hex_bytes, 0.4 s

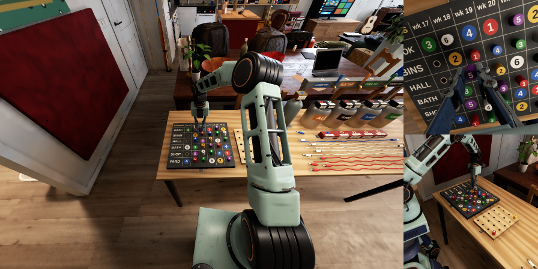R -9 625 580, 1 100 -1, 100 -1 3, 21. Base. Camera 1536, 0 77 64, 100 0 0

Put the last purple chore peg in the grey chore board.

8944828DC7FB809801E9F800800800
